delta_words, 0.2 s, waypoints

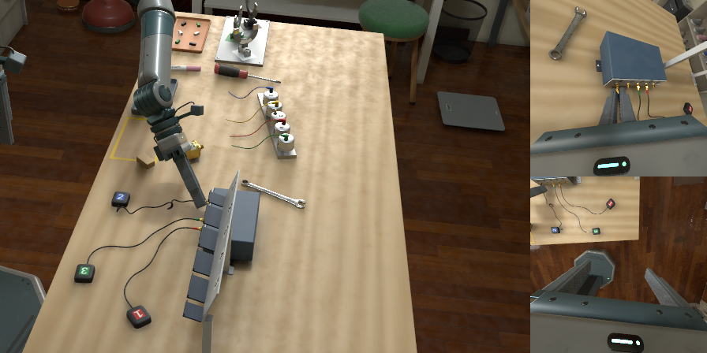R -402 746 928, 0 100 0, -27 0 -96, 128. L -66 1102 1266, 46 74 -49, -6 -53 -85, 7. Camera 1136, 5 63 78, 100 -8 0

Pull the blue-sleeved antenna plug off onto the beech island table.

R away 1 L left 11 up 1 away 2 tipaway 3 close 7
